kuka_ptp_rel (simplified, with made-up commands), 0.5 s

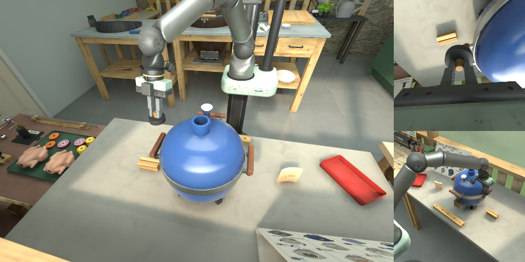R joints 16 40 -14 71 16 57 -23, 662 -262 268, 25 -4 -97, 17 99 1, 17. Torso joints 528. Base. Camera 1110 15 644, -70 -21 -68, -24 97 -4

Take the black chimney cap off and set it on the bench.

PTP_REL {A1 6.67, A2 6.71, A3 1.38, A4 3.47, A5 2.72, A6 -9.77, A7 -4.94}
GRIP(0.0)
